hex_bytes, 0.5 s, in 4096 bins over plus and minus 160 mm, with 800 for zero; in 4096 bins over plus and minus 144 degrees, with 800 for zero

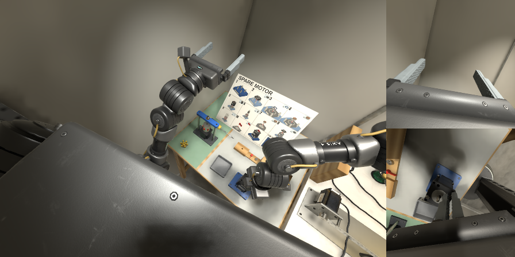R 239 654 115, 0 100 1, -1 1 -100, 7. L 96 250 434, 68 -20 70, 71 -7 -70, 110. Base. Camera 771, 0 85 53, 100 0 0

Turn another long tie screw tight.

8058098037FD7FBB91FFF800800800800800800000800800800
